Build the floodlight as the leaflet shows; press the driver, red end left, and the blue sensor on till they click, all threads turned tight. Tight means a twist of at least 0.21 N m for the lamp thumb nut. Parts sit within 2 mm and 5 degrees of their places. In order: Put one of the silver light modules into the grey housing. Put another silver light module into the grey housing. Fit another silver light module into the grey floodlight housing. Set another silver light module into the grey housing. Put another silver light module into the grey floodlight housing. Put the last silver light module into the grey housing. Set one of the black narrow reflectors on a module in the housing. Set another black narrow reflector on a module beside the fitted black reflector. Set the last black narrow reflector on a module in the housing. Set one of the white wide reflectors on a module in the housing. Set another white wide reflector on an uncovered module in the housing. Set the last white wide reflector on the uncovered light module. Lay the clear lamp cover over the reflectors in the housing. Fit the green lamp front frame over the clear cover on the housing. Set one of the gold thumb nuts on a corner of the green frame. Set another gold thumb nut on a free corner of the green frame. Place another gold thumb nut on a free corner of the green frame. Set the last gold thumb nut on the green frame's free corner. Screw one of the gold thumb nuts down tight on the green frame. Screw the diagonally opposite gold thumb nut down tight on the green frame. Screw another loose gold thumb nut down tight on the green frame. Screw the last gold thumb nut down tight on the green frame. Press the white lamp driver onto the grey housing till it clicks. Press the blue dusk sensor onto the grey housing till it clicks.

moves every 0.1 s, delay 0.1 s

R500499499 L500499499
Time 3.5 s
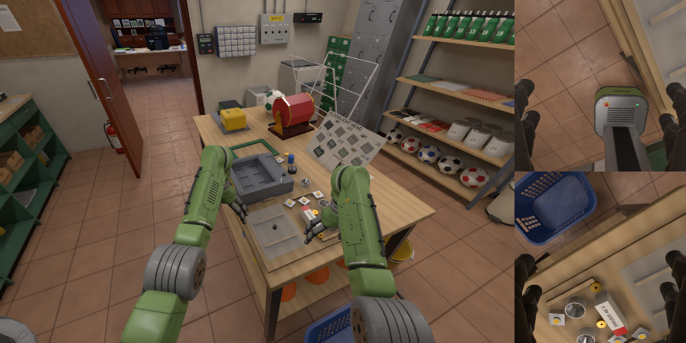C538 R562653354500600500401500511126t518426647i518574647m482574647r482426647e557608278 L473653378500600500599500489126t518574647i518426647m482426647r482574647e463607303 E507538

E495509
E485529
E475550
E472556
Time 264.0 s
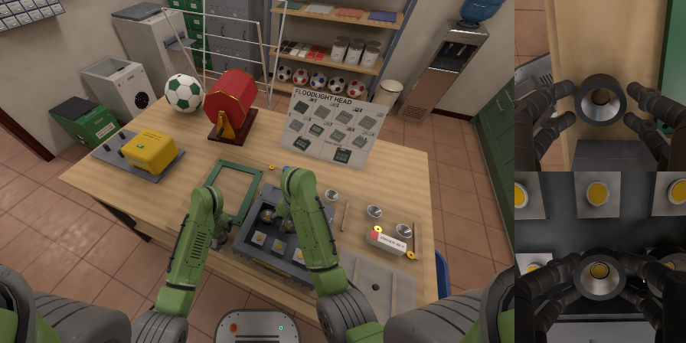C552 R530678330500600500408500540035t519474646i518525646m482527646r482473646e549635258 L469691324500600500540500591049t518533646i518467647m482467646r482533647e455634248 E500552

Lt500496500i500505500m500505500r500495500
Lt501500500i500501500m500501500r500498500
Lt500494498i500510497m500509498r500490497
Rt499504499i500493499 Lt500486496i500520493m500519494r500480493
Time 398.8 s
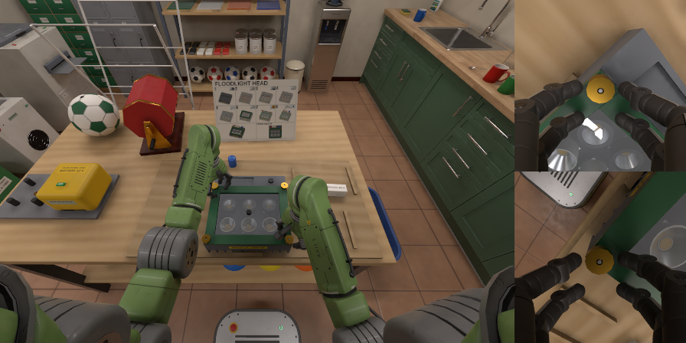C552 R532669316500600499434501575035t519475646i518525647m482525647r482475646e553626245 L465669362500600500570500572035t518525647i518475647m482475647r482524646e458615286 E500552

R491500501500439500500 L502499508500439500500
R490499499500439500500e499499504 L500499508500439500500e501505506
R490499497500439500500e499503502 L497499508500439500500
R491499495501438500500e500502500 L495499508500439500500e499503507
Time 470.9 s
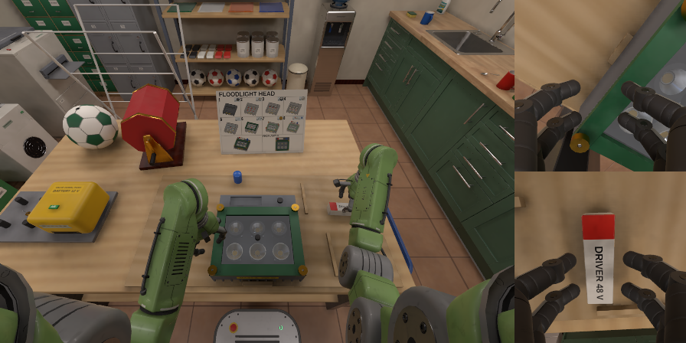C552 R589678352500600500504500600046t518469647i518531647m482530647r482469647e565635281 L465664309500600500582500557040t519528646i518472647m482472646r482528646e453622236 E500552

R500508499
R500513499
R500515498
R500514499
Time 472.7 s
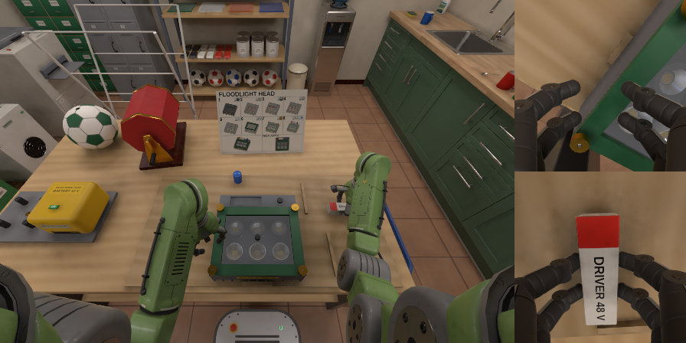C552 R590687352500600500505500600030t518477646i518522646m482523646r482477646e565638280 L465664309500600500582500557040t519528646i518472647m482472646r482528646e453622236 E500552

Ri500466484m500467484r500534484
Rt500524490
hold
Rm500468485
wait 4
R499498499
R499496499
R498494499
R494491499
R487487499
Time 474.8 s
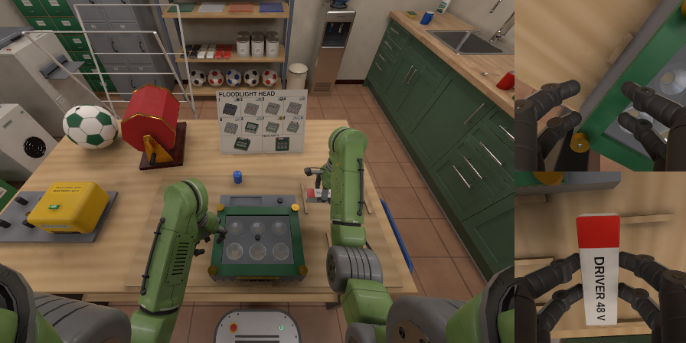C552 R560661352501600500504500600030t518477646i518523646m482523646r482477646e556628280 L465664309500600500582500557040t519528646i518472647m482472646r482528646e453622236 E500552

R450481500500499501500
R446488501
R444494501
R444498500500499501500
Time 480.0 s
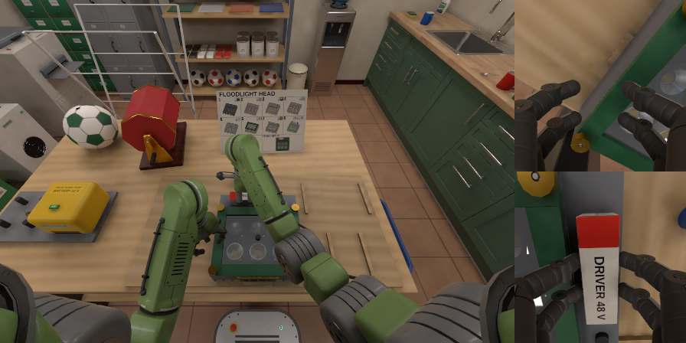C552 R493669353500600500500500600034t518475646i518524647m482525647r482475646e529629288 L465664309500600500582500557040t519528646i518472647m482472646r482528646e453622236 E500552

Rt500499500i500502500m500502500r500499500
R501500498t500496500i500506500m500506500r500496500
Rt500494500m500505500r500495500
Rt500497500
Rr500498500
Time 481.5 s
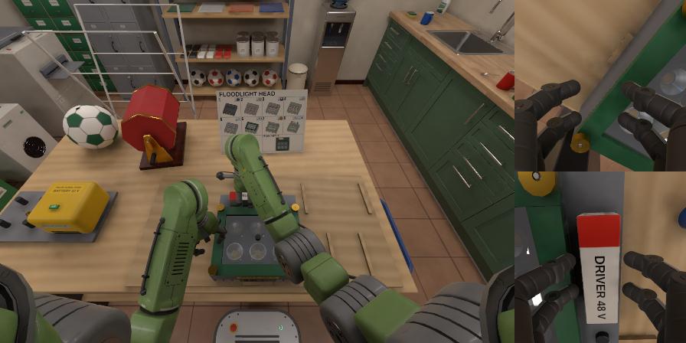C552 R493669353500600500500500600049t518467647i518532647m482532647r482468647e529629288 L465664309500600500582500557040t519528646i518472647m482472646r482528646e453622236 E500552

R501495499
R502490499
R504486498 L501499500t500498500i500502499m500502500r500498500
R514483496 L502498506t500497499i500506498m500504499r500495499
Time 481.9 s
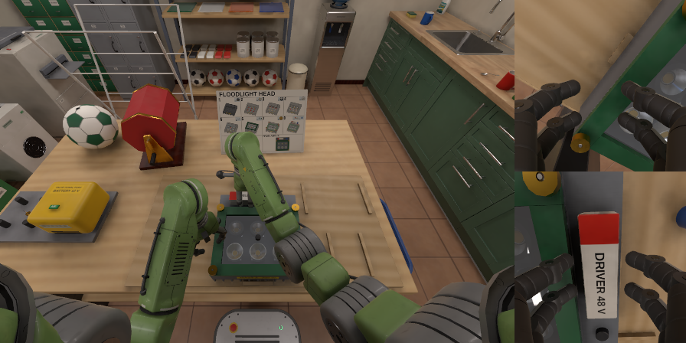C552 R493667353500600500500500600052t518466647i518533647m482534647r482466647e529628289 L465664309500600500582500557040t519528646i518472647m482472646r482528646e453622236 E500552

R526483494 L504496515500499500500t500498500i500501500m500501500r500499500
R540488492 L507494529500498500500t500497499i500505499m500505499r500495499
R550495490 L510493542500497500500t500500501i500498501m500499501r500501501
R556499489 L512492551501496500500
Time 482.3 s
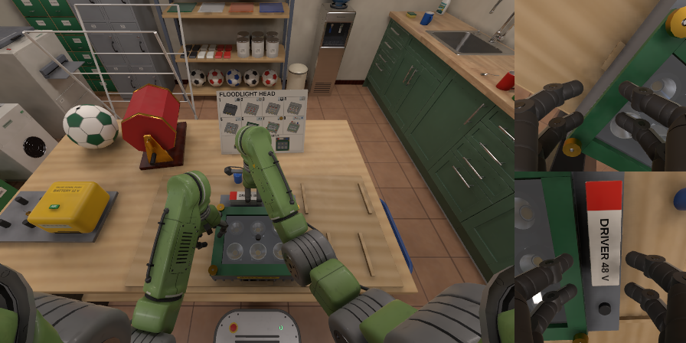C552 R503660351500600501500499600052t518466647i518533647m482534647r482466647e534626286 L466663316500600499582500558034t519525646i518475646m482475646r482524646e455622244 E500552

R557500489 L512494553501496500500
R556500488 L512496554501496500500
R555500488499500499500 L512497554502497500500
R555500488 L512498555502497500500
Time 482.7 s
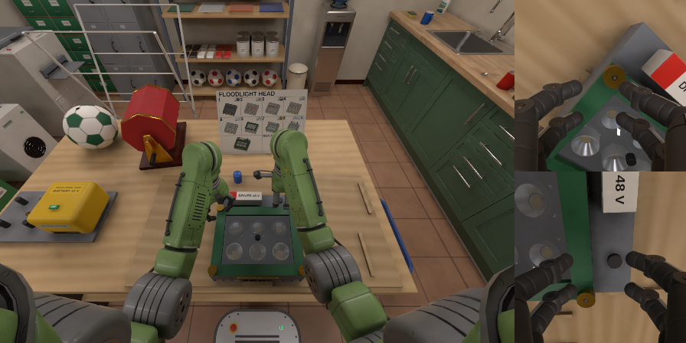C552 R525660347499600501500499600052t518466647i518533647m482534647r482466647e544626277 L470661338500600498578501562036t519526647i518474647m482474647r482525647e458619266 E500552

R555501488 L511499554502496500500
R556502488 L511501554502496500500
R556503488 L511506553502496500500
R556503488 L511514551502497499500
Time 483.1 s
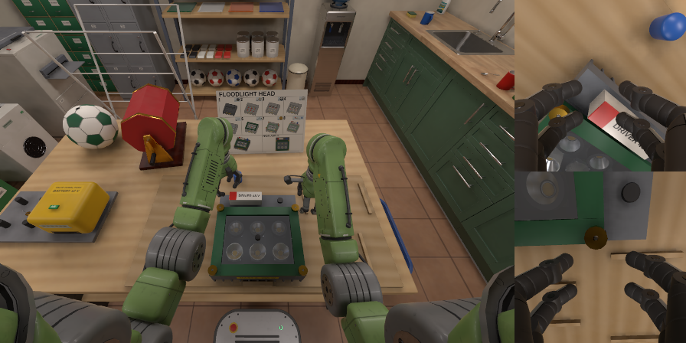C552 R548660342499600500500500600052t518466647i518533647m482534647r482466647e552626270 L475661361500600498575501566036t519526647i518474647m482474647r482525647e462616288 E500552

R555503488 L511520548502497499500
R552502488 L509525543502497500500
R548502489 L508526538503497500500
R536502491 L506521527503498499500
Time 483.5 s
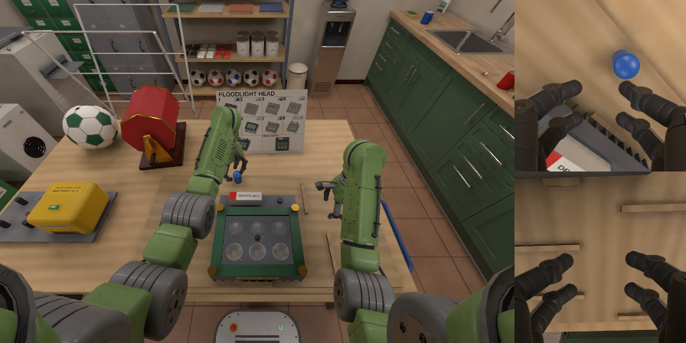C552 R571662338499600500500500600052t518466647i518533647m482534647r482466647e557626266 L479669381499600498572502569036t519526647i518474647m482474647r482525647e465610307 E500552

R524501494 L504514516
R511499496 L501507507
hold
hold
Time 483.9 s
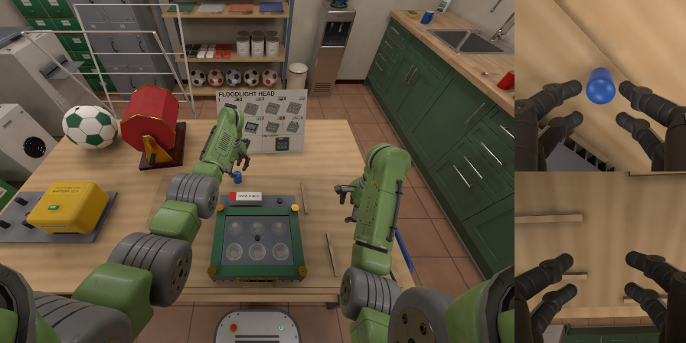C552 R582662335500600500500500600052t518466647i518533647m482534647r482466647e560626266 L481675390500600499571501571036t519526647i518474647m482474647r482525647e467606314 E500552

hold
hold
Re499476496
Re499476496 L499500499
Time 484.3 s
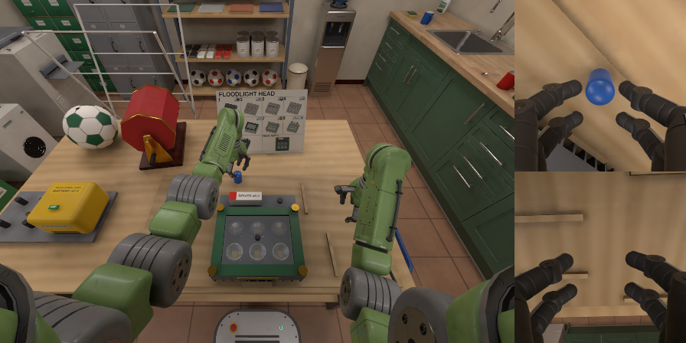C552 R582662335500600500500500600052t518466647i518533647m482534647r482466647e560626266 L481675390500600500571500571036t519526647i518474647m482474647r482525647e467607314 E500552

R498499499
R498499499
Re499476496 L498499498
hold
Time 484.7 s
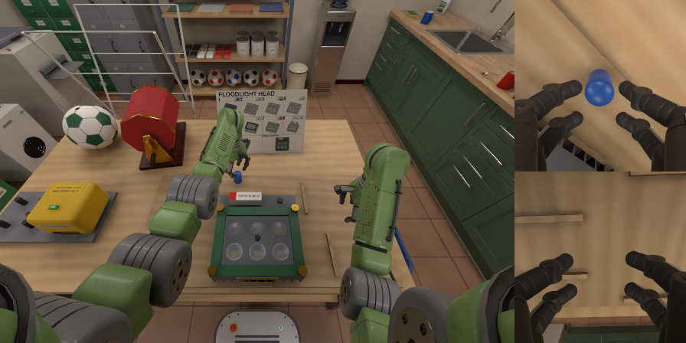C552 R582662335500600500500500600052t518466647i518533647m482534647r482466647e560626266 L481676390500600500571500571036t519526647i518474647m482474647r482525647e467607314 E500552

Re499476496
L500499499
hold
L500502498
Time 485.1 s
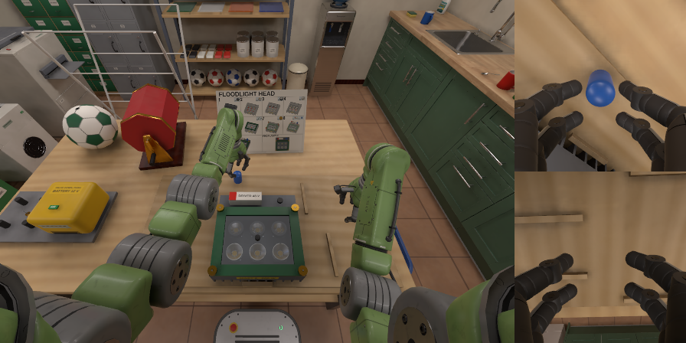C552 R582662336500600500500500600052t518466647i518533647m482534647r482466647e560626266 L480676390500600500571500571036t519526647i518474647m482474647r482525647e467607314 E500552

L500508498500499500500
L500514498
L500518498
L500519498
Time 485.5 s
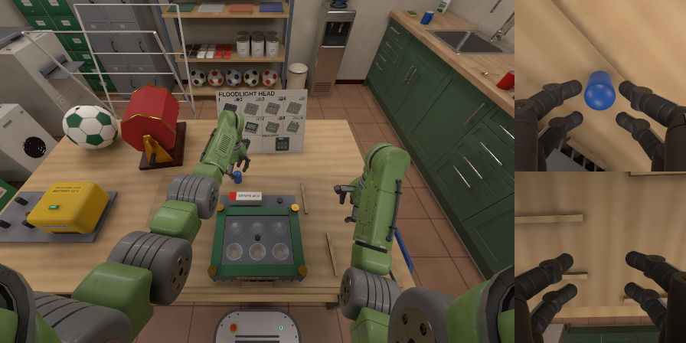C552 R582662336500600500500500600052t518466647i518533647m482534647r482466647e560626266 L481679390500600500570500571036t519526647i518474647m482474647r482525647e467607314 E500552

L499517498
L499511499
L499505498
hold
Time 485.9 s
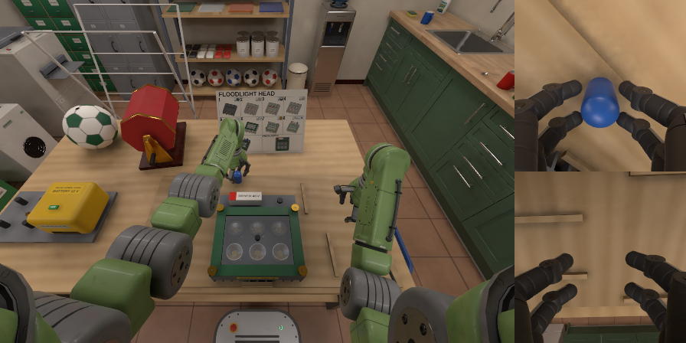C552 R582662336500600500500500600052t518466647i518533647m482534647r482466647e560626266 L481686390500600500570500571036t519526647i518474647m482474647r482525647e467607315 E500552

hold
Lt500494500i500506500m500506500r500494500
Lt500488500i500511500m500511500r500489500
Lt500496499i500505499m500505499r500494499
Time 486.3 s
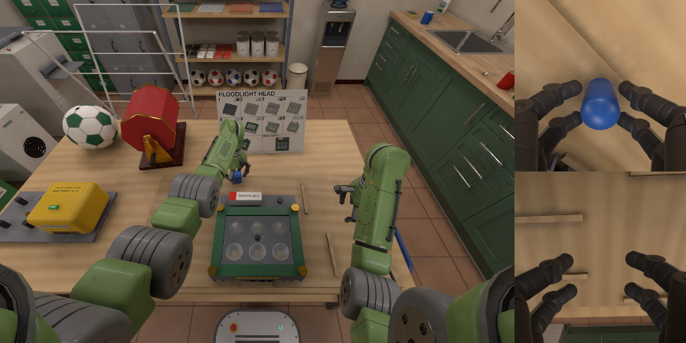C552 R582662336500600500500500600052t518466647i518533647m482534647r482466647e560626266 L481687390500600500570500571036t519525647i518474647m482474647r482525647e467608315 E500552

Lt500486495i500519493m500519493r500480493
Lt500499500i500504500m500501500r500499500
Lt500496499i500507499m500506499r500493498
Lt499486494i500521491m500520492r500478490
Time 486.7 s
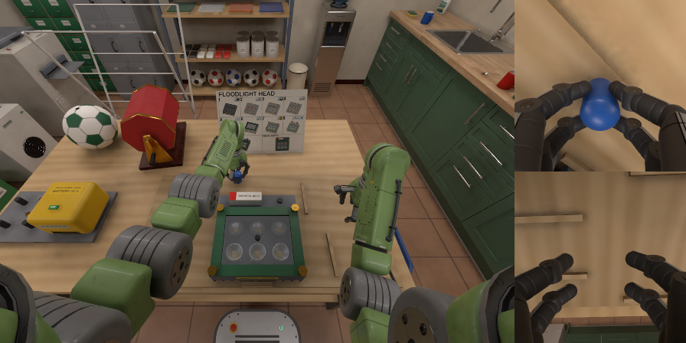C552 R582662335500600500500500600052t518466647i518533647m482534647r482466647e560626266 L481687390500600500570500571016t519516646i518483646m482484645r482516646e467608315 E500552

Lt499476487i500534480m500533481r500465479
Lt499478489i500531482m500531483r500467482
Lt499481490i500529484m500528485r500470484
Lt499482491r500471484
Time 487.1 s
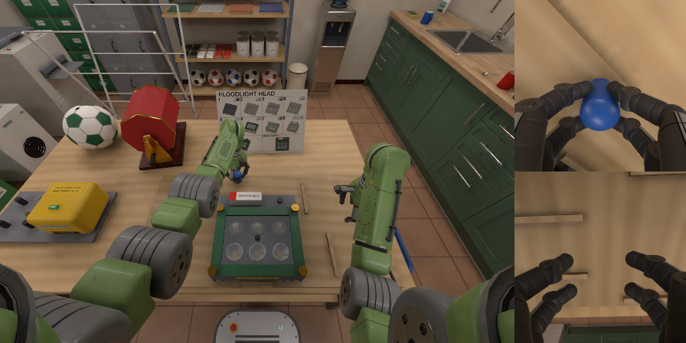C552 R582662336500600500500500600052t518466647i518533647m482534647r482466647e560626266 L481687390500600500570500571013t519513645i518485645m482486645r482514645e467608315 E500552

Li500528485
Lm500527486r500471485
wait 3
L502497497
L506492493
L512485487
L520478480
L526472475
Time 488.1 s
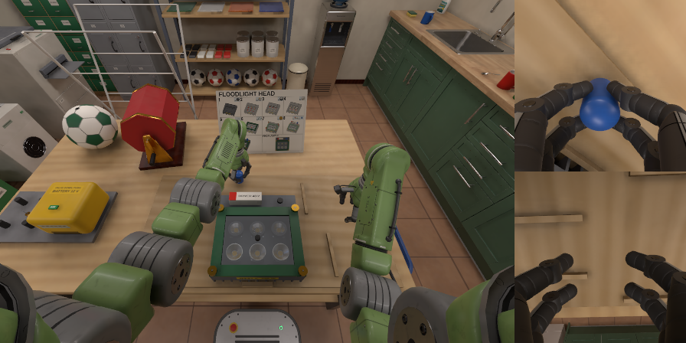C552 R582662335500600500500500600052t518466647i518533647m482534647r482466647e560626266 L484684388500600500570500571012t519513645i518485645m482486645r482514645e468610312 E500552

L530468472
L532467471
L532467471
L532468471
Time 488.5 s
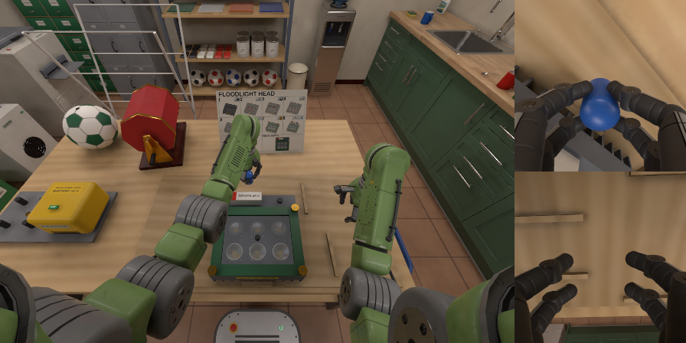C552 R582662336500600500500500600052t518466647i518533647m482534647r482466647e560626266 L496671378500600501570499571012t519513645i518485645m482486645r482514645e472614303 E500552

L532469471
L533475470
L534484468
L534496469
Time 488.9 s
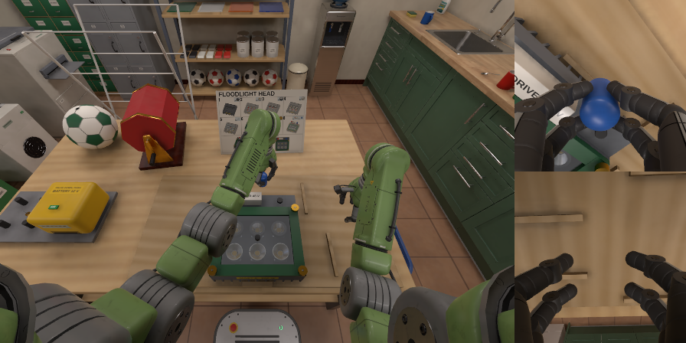C552 R582662336500600500500500600052t518466647i518533647m482534647r482466647e560626266 L509659366500600501570499571012t519513645i518485645m482486645r482514645e478613296 E500552

L532507471
L525511477
L515511484
L507506492
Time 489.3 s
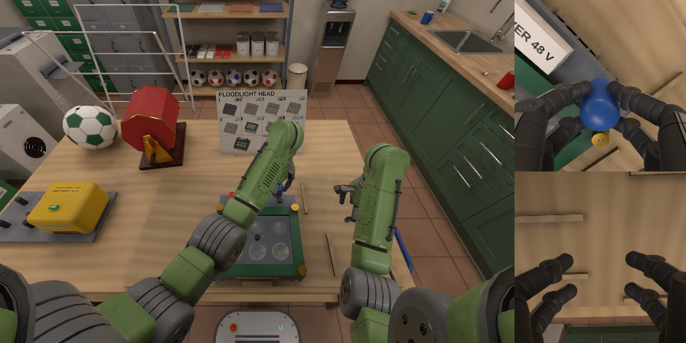C552 R582662336500600500500500600052t518466647i518533647m482534647r482466647e559626267 L522661355500600501570500571012t519513645i518485645m482486645r482514645e483615291 E500552

hold
hold
L499499499
Lt499483492
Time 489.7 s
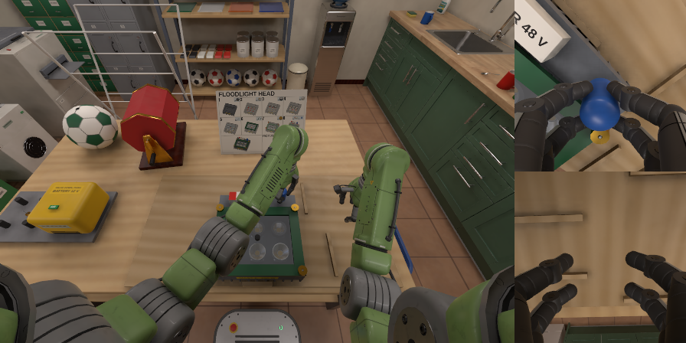C552 R582662336500600500500500600052t518466647i518533647m482534647r482466647e560626266 L525662353500600500570500571012t519513645i518485645m482486645r482514645e483617289 E500552

L500500498
L499502497
L499505497
L499508497
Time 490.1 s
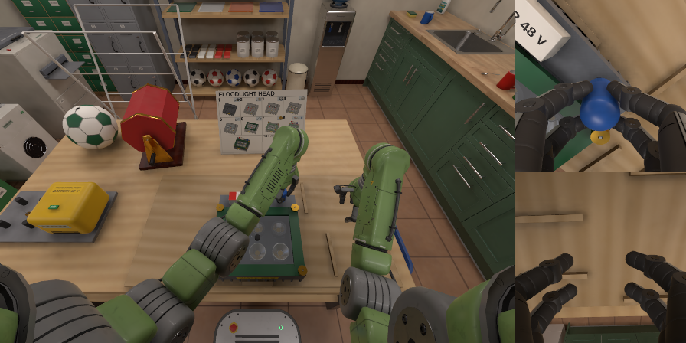C552 R582662336500600500500500600052t518466647i518533647m482534647r482466647e559626266 L525663353500600500570500571013t519514645i518485645m482486645r482514645e483617289 E500552

L499508498
L499508499
L499505499
hold
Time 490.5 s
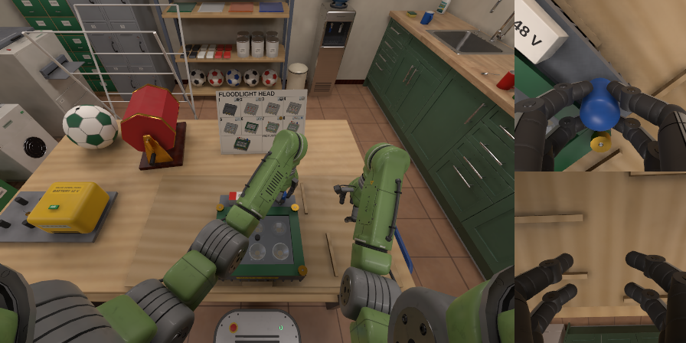C552 R582662336500600500500500600052t518466647i518533647m482534647r482466647e560626267 L525666353500600500570500571013t519513645i518485645m482486645r482514645e483619289 E500552

hold
hold
L500502499
L500505499
L500507498
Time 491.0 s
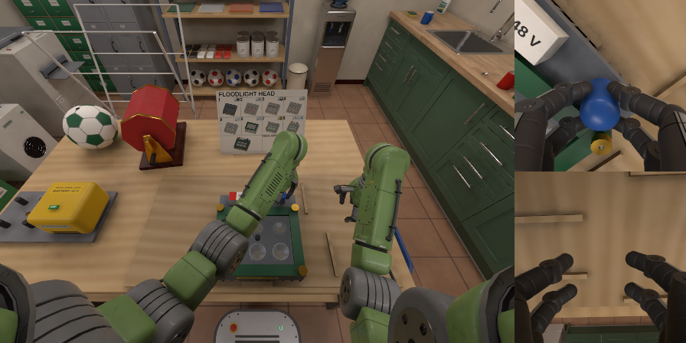C552 R582662336500600500500500600052t518466647i518533647m482534647r482466647e560626266 L525667352500600500570500571013t519513645i518485645m482486645r482514645e483619289 E500552

L500510498i501528485m501526486r501472485
L500513498
L500515498t499482491i500528486m500527486
L500515498
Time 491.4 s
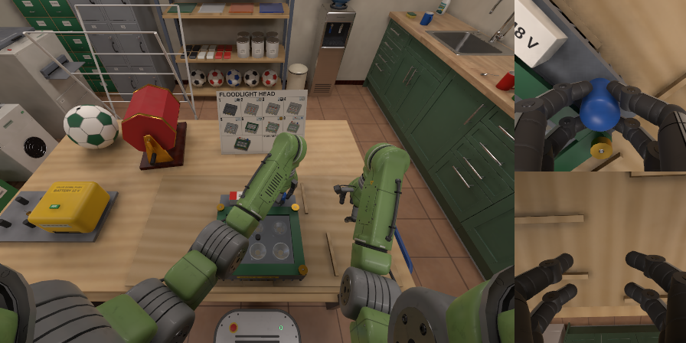C552 R582662336500600500500500600052t518466647i518533647m482534647r482466647e560626268 L525668354500600501570499571013t519513645i518484645m482486645r482514645e484620290 E500552

L500514498t499481490i500530484m500529484r500470483
L500509498t499480490i500532484m500530484r500469483
L500503498i500532483m500531483r500469482
L500500498t499479489i500533482r500468481
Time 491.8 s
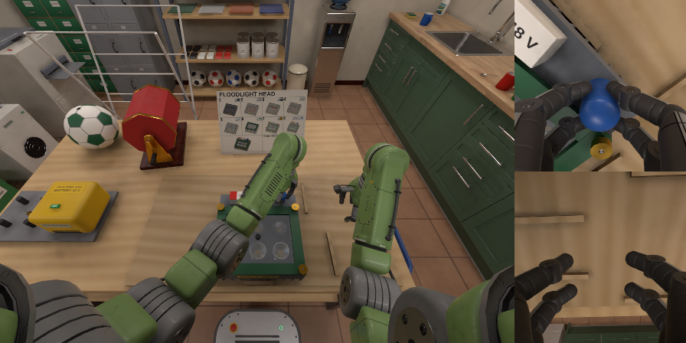C552 R582662337500600500500500600052t518466647i518533647m482534647r482466647e560626268 L525669354500600501570499571013t520513644i518484645m482486645r482514645e484620290 E500552

L500498497
L500497497500500500500r500468482
hold
hold
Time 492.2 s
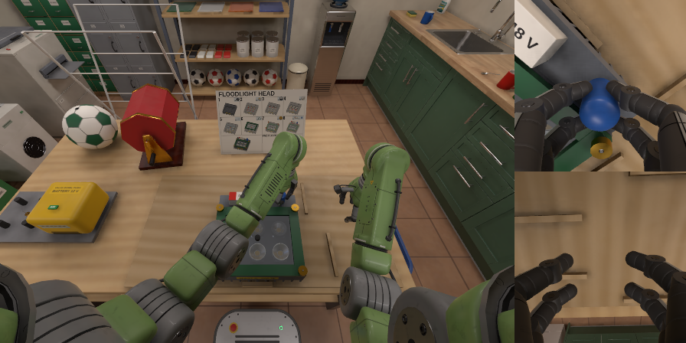C552 R582662336500600500500500600052t518466647i518533647m482534647r482466647e560626266 L524668352500600500570500571012t520513644i518484645m482486645r482513645e483619288 E500552

hold
L501499498t498480490i500532483r500469483
L501500498t499485493i500525489m500523489r500476488
L500501497t500495498i500509497m500509497r500491497
Lt500501500i500499500m500499500r500501500
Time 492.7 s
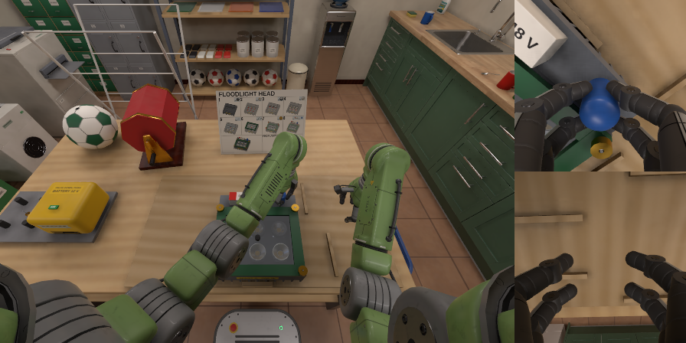C552 R582662336500600500500500600052t518466647i518533647m482534647r482466647e560626266 L525668352500600500570500571013t520513645i518484645m482486645r482513645e483619289 E500552

Lt500501500r500501500
Lt500501500i500498500m500498500r500501500
L500501498t500502500i500498500m500498500r500502500
Lt499506500i500495500m500494500r500507500
Lt498513501i500489501m500487501r500514501
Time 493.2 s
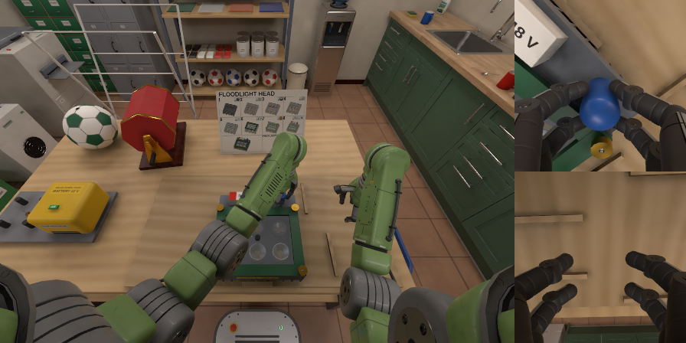C552 R582662336500600500500500600052t518466647i518533647m482534647r482466647e560626266 L525668352500600500570500571018t521515645i518481645m482484645r482516645e483619289 E500552

Lt498514501i500488501m500489501r500511501
Lt499508501i500494501m500493501
L499499499t500502501
Li500501500
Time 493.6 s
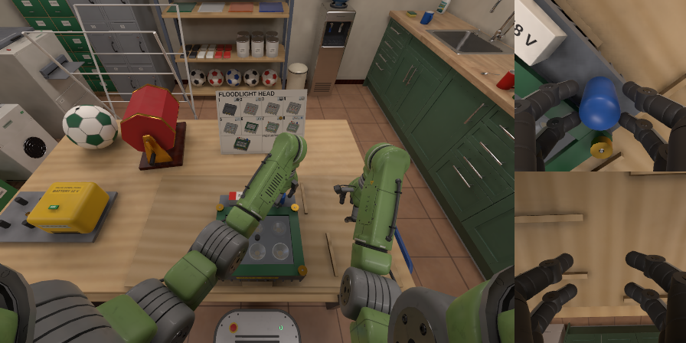C552 R582662336500600500500500600052t518466647i518533647m482534647r482466647e559626267 L525669352500600500570500571043t519530647i518470647m482471646r482529646e483620289 E500552

Lt500499500
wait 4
L499498499
L499496499
L499490499
L498482499
L493471498
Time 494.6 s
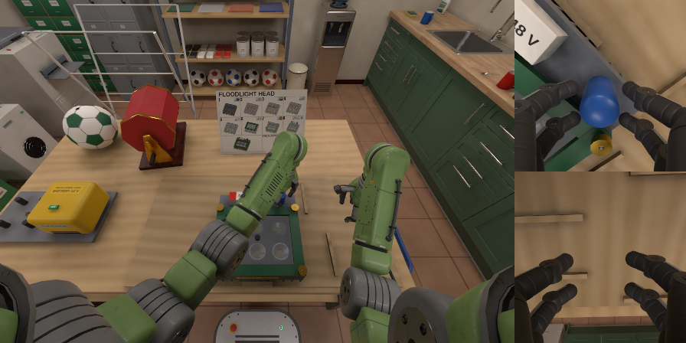C552 R582662336500600500500500600052t518466647i518533647m482534647r482466647e559626266 L525667352500600500570500571042t519529646i518471647m482471646r482529646e483619289 E500552

L486465498t500503500i500497500m500497500r500504500
L472472498t500506500i500494500m500493500r500507500
L458483497t500506500i500494500
L447494496
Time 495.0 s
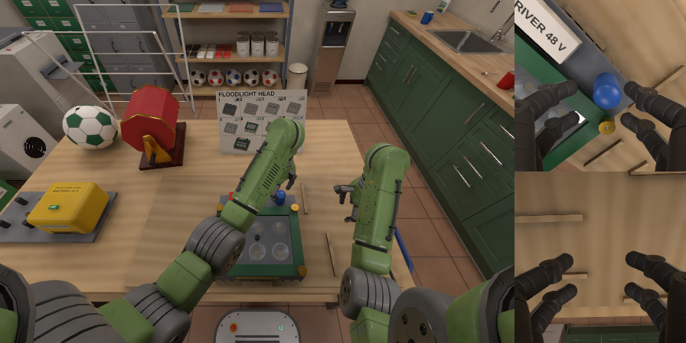C552 R581662336500600500500500600052t518466647i518533647m482534647r482466647e559626266 L519655352500600500570499571048t519532646i518468646m482469646r482532646e480614288 E500552

L441499497
L439502496
L440503496
L441504496
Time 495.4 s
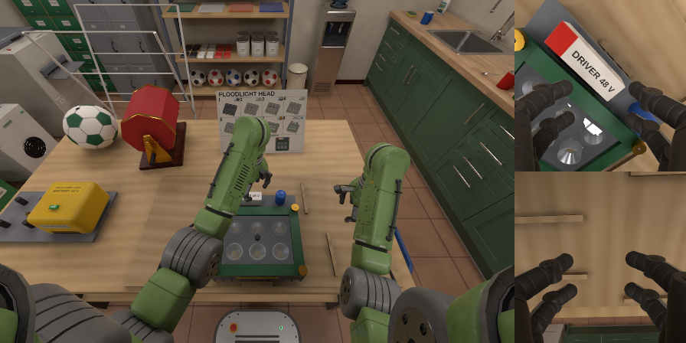C552 R582662336500600500500500600052t518466647i518533647m482534647r482466647e560626267 L497654351501600500570499571055t519536646i518465646m482465646r482535646e469615282 E500552

L441504497
L440504496
Re500501501 L440503496e480493490
L440503496
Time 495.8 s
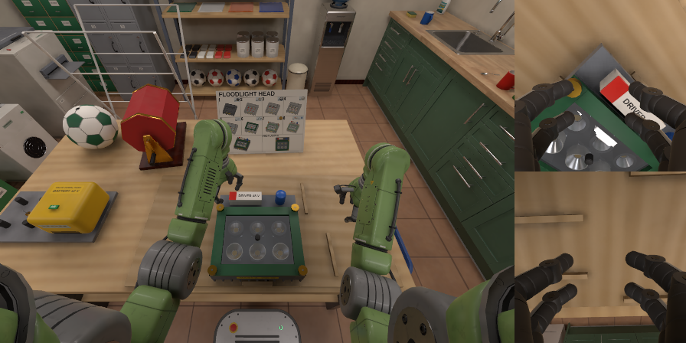C552 R582662336500600500500500600052t518466647i518533647m482534647r482466647e560626267 L473655350501600500570499571055t519536646i518465646m482465646r482535646e459616277 E500552

L441503496
L443504496
L448503497
L460502497
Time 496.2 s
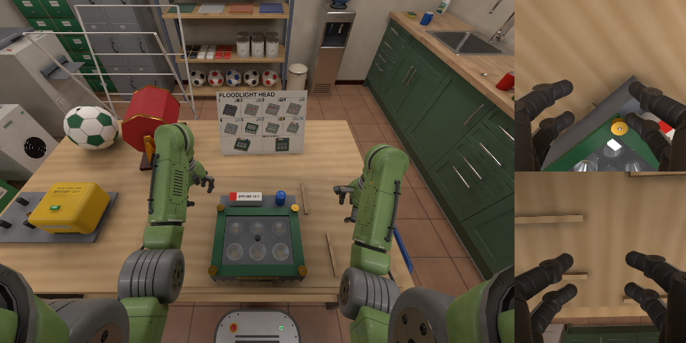C552 R582663336500600500500500600052t518466647i518533647m482534647r482466647e560627267 L448657348501600500570499571055t519536646i518465646m482465646r482535646e452615274 E500552

L473501498
L487500498
hold
hold
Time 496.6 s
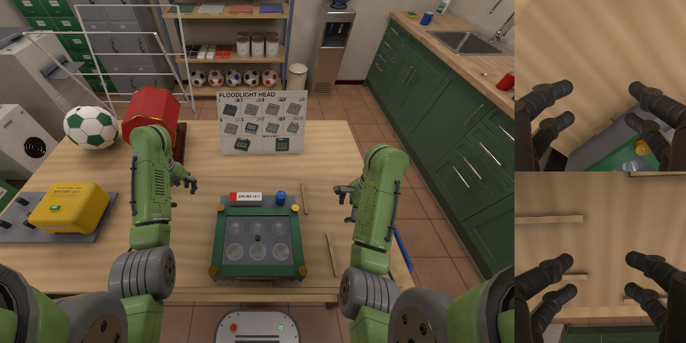C552 R582663336500600500500500600052t518466647i518533647m482534647r482466647e560627267 L436658348501600500570500571055t519536646i518465646m482465646r482535646e449614274 E500552

hold
hold
hold
hold
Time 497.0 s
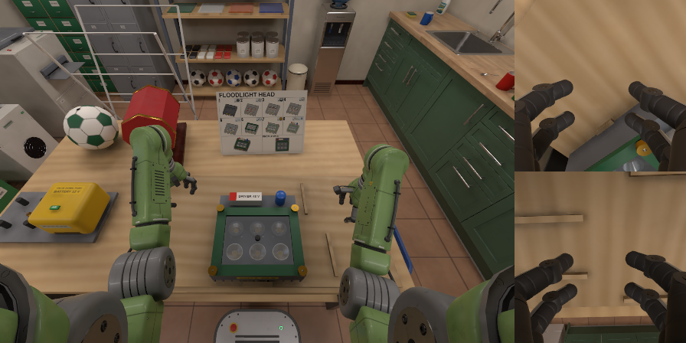C552 R582663336500600500500500600052t518466647i518533647m482534647r482466647e560627267 L436658348500600500570500571055t519536646i518465646m482465646r482535646e449614274 E500552

hold
hold
hold
hold
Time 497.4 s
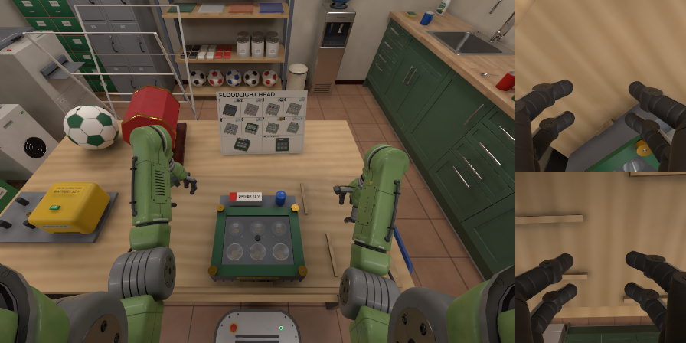C552 R582663336500600500500500600052t518466647i518533647m482534647r482466647e560627267 L436658348500600500570500571055t519536646i518465646m482465646r482535646e449614274 E500552

hold
hold
hold
hold
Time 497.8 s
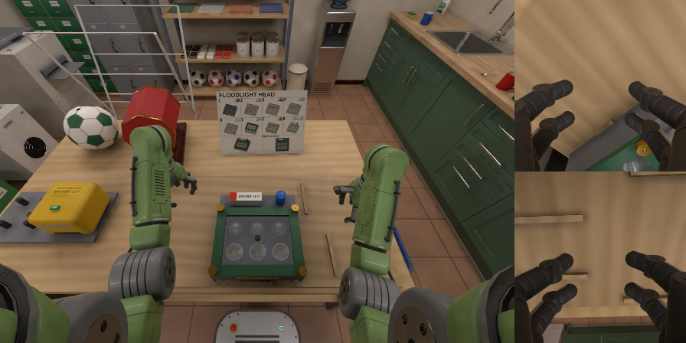C552 R582663336500600500500500600052t518466647i518533647m482534647r482466647e560627267 L436658348500600500570500571055t519536646i518465646m482465646r482535646e449614274 E500552

done
